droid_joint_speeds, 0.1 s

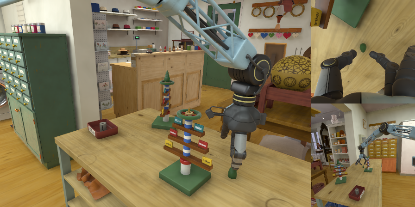R joints 68 67 23 61 -26 57 -50, 532 -726 72, 0 1 -100, 99 12 0, 37, tips 0 -31 175, 30 123 159, 0 29 178, -30 124 157. Torso joints 633. Camera -91 -700 431, 89 34 -31, 37 -93 1

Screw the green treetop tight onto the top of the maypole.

[-0.02, 0.18, -0.02, -0.09, -0.04, -0.10, 0.00, 0.76, 0.000, 0.000, 0.000, 0.000, 0.000, 0.000, 0.000, 0.000, 0.000, 0.000, 0.000, 0.000, -0.003]
